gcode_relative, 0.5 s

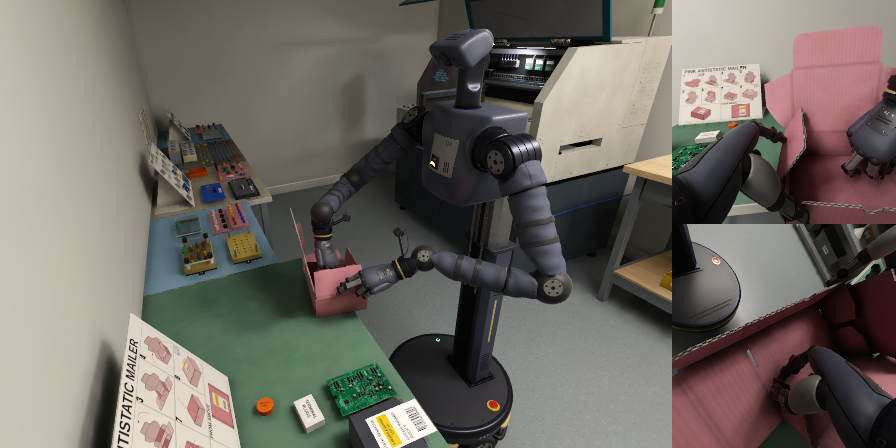R 505 -82 885, 26 -37 -89, -19 89 -42, 16, tips 24 45 122, 22 61 122, 2 90 118, -10 40 67, -21 39 61. L 465 110 945, 42 -51 -75, -91 -27 -33, 96, tips 15 13 122, 23 -95 127, 7 -107 125, -10 -41 66, -21 -39 59. Base. Camera 790 947 1613, -28 -85 -45, -94 34 -5

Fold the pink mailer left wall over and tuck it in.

T1 G91 G1 X0.0 Y0.0 Z0.0 A0.0 B0.0 C0.0 S1.2
T2 G91 G1 X9.3 Y-3.8 Z1.6 A-0.1 B0.0 C-3.8 S96.0
T2 M100 (index) -0.2 -3.2 -0.8
